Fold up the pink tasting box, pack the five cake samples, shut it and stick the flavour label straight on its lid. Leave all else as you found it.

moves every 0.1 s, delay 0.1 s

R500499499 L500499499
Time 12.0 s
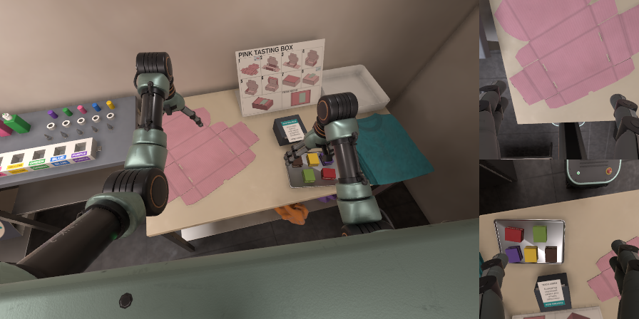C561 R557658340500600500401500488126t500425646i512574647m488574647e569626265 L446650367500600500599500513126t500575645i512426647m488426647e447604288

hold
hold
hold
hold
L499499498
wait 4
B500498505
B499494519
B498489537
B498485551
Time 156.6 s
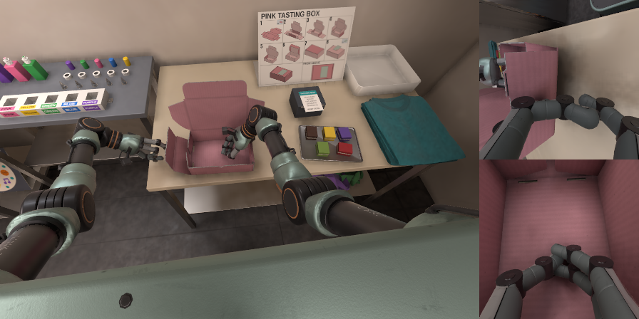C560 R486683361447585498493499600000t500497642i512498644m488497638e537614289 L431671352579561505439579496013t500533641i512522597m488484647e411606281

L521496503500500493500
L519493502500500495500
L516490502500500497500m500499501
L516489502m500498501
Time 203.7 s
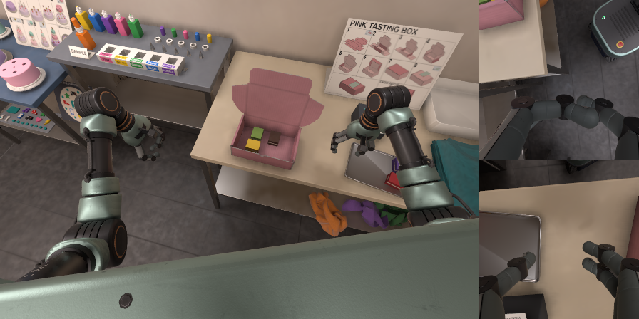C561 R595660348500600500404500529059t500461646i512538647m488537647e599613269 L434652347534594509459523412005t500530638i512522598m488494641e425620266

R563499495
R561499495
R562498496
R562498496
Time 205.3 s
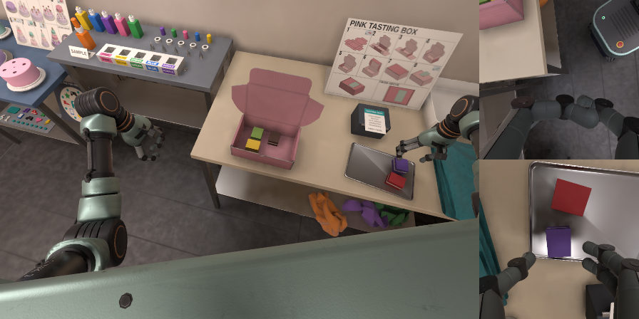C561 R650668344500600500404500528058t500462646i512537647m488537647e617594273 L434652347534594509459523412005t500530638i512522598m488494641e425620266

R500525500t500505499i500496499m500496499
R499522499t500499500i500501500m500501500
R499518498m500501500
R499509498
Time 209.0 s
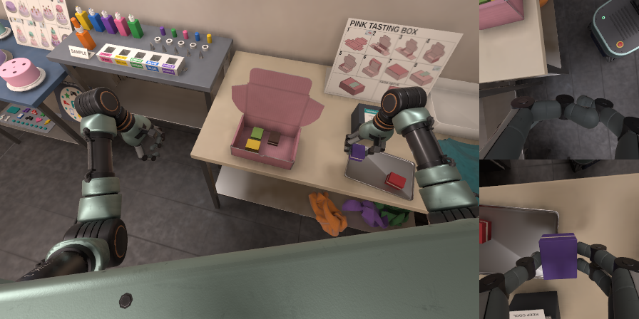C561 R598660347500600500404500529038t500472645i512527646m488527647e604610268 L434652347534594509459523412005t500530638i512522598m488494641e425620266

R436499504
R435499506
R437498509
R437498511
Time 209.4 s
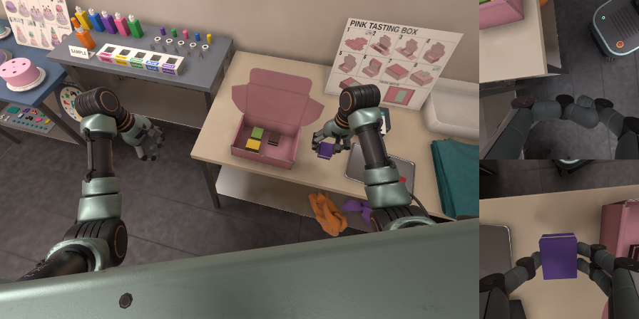C561 R571660350500600500404500530038t500472645i512527646m488527647e580621273 L435652347534594509459523412005t500530638i512522598m488494641e425620266

R438499514
R440500515
R444503516500501500500
R453508513
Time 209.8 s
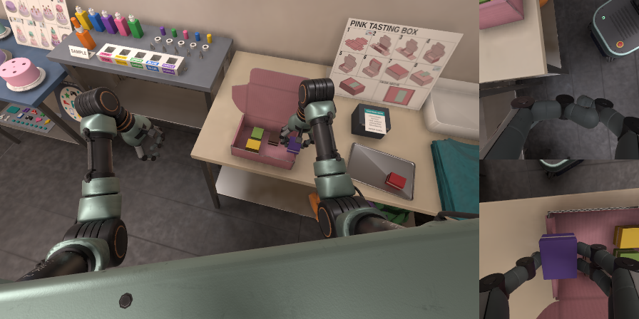C561 R544660356500600500404500530038t500472645i512527646m488527647e554622279 L435652347534594509459523412005t500530638i512522598m488494641e425620265

R468518509
R482527505
R494532501
R499532499
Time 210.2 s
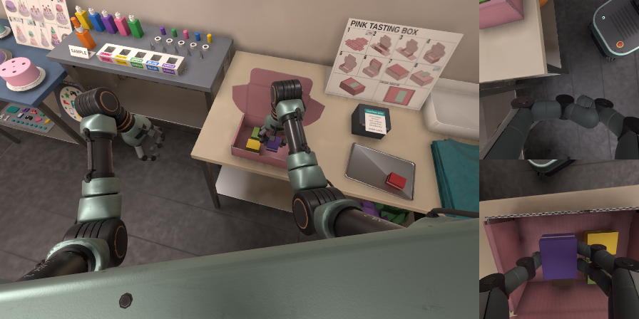C561 R530668360500600499405500530038t500472645i512527646m488527647e543619283 L435652347534594509459523412005t500530638i512522598m488494641e426620265

R501527499
R501519499
R501510499
hold
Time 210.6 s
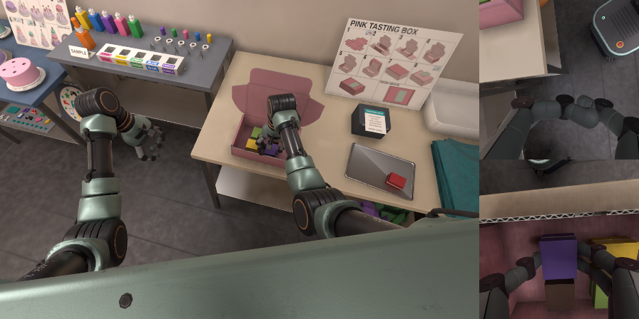C561 R529679361500600499405500530038t500472645i512527646m488527647e543619282 L435652347534594509459523412005t500530638i512522598m488494641e425620265

hold
hold
Rt500507498i500495499m500495498
Rt500502500i500498500m500498500
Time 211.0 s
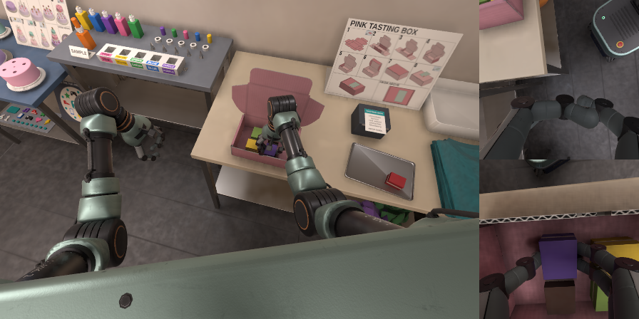C561 R529680361499600500405499530038t500472645i512527646m488527647e543619282 L435652347534594509459523412005t500530638i512522598m488494641e425620266

R500501498500500499500t500499500i500501500m500501500
Rt500498500i500502500m500502500
Rt500497500i500504500m500504500
Rt500497500i500505500m500505500
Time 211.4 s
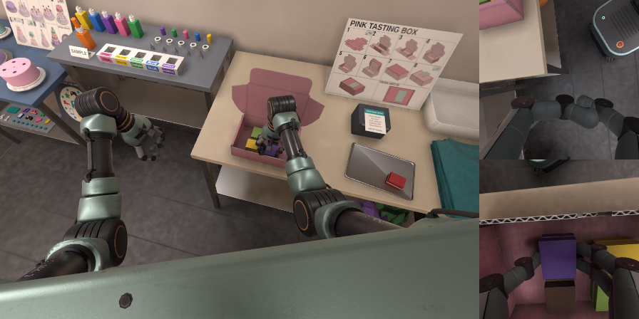C561 R529680361500600500405499530041t500470646i512528646m488528646e543619282 L435652347534594509459523412005t500530638i512522598m488494641e425620266

hold
Ri500504500m500504500
R500498499i500504500m500503500
R500484499m500503500
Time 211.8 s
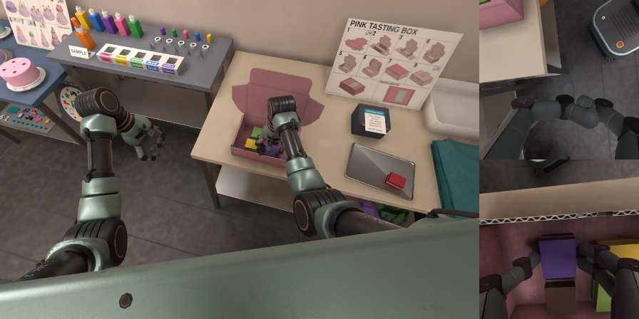C561 R529680361500600500405500530047t500468646i512531646m488532646e543619282 L435652347534594509459523412005t500530638i512522598m488494641e425620266

R502468499m500501500
R506458497t500499500i500499500
R514457494500501500500m500499500
R531470489500502500500
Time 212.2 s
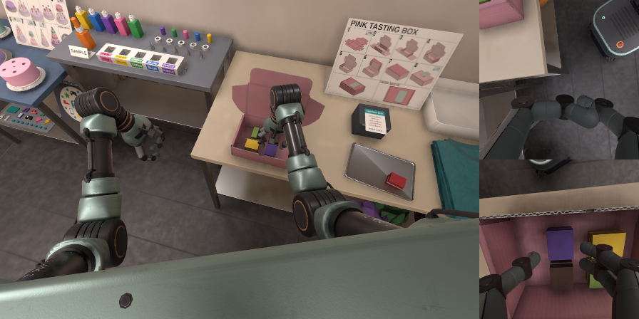C561 R531667360500600500405500530049t500467646i512533646m488533646e543619282 L435652347534594509459523412005t500530638i512522598m488494641e425620265

R547484484499503500500
R558493482499505500500
R561497481500505500500
R563498480500505500500
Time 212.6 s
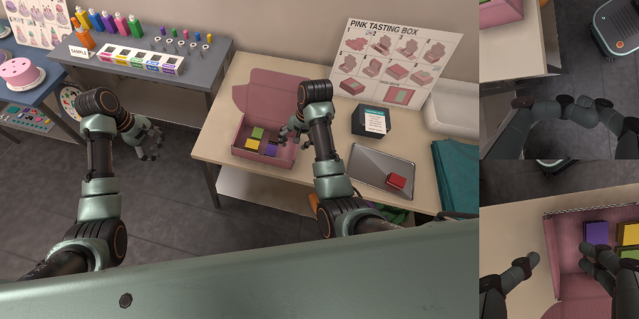C561 R551661354500600500407500536049t500467646i512533646m488533646e557622278 L435652347534594509459523412005t500530638i512522598m488494641e425620265

R561498481499505500500
R562498482499505500500
R562499482500504500500
R561499482500504500500
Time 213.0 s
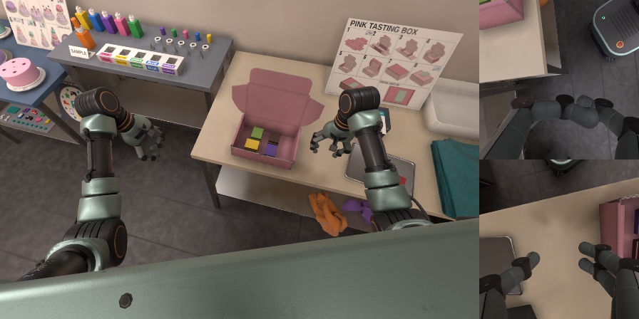C561 R576660346500600500409500542049t500467646i512532646m488533646e584620270 L435652347534594509459523412005t500530638i512522598m488494641e425620266

R562499482500504500500
R563499482500505500500
R561499482500504500500
R560499482500504500500
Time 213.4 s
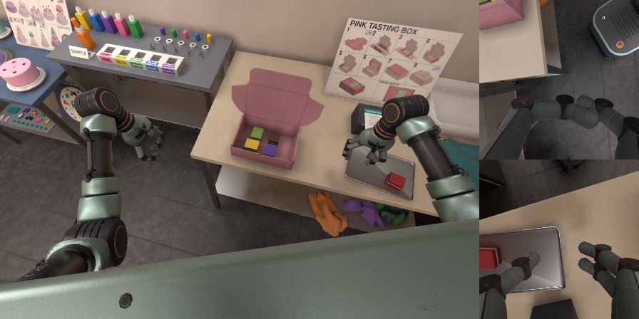C561 R602660339500600500412500548049t500467646i512532646m488533646e611606261 L434652347534594509459523412005t500530638i512522598m488494641e425620266

R560499482500504500500
R562499482500505500500
R560499482500504500500
R548505485500503500500
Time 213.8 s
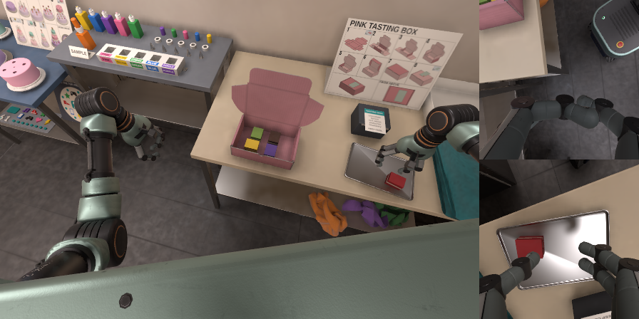C561 R628661332500600500415500553049t500467646i512532646m488533646e628585255 L434652347534594509459523412005t500530638i512522598m488494641e425620266

R532511490500502500500
R516509494
hold
hold
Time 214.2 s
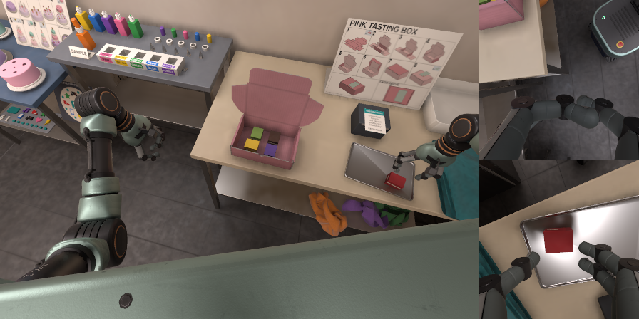C561 R640664329499600500417500555049t500467646i512532646m488533646e630580254 L434652347534594509459523412005t500530638i512522598m488494641e425620266

hold
hold
R500512498t500495500i500504500m500504500
R499525498501501500500t500492500i500508500m500508500
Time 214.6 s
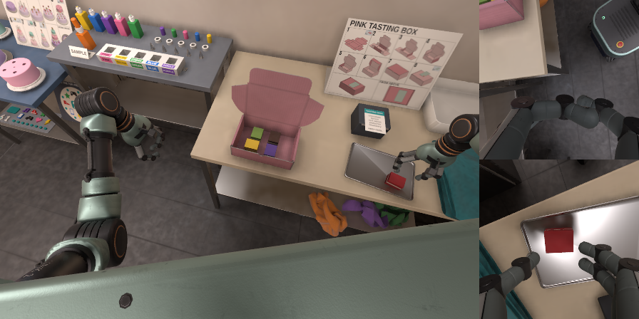C561 R640664329500600500417500555049t500467646i512532646m488533646e630579254 L434652347534594509459523412005t500530638i512522598m488494641e425620266

R498529499
R499525500
R498522499500500499500
R498518498
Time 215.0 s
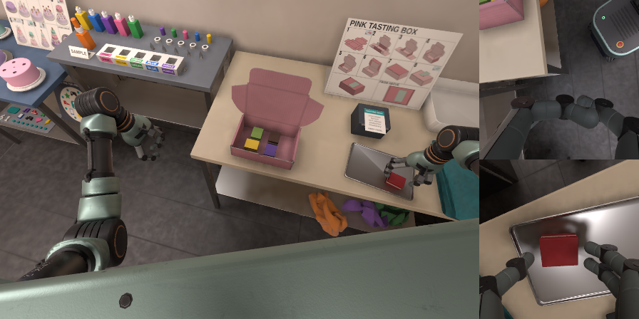C561 R640676329499600500417499556064t500459646i512540646m488540646e625591255 L434652347534594509459523412005t500530638i512522598m488494641e425620266

R499509499
R500502499
hold
hold
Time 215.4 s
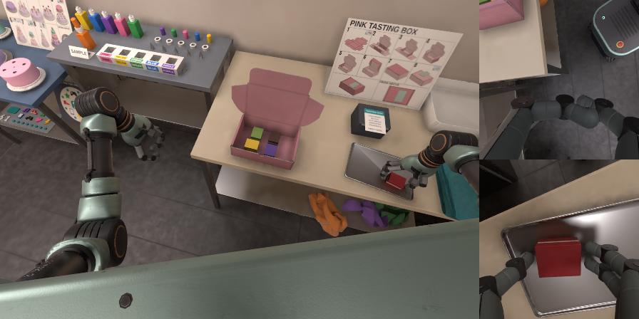C561 R640681328500600500417500556064t500459646i512540646m488540646e622595255 L434652347534594509459523412005t500530638i512522598m488494641e425620266

Rt500504500i500496500m500496500
R499498499t500505500i500495500m500495500
Rt500505500
Rt500505500i500495500m500495500
Rt500505500i500495500m500495500
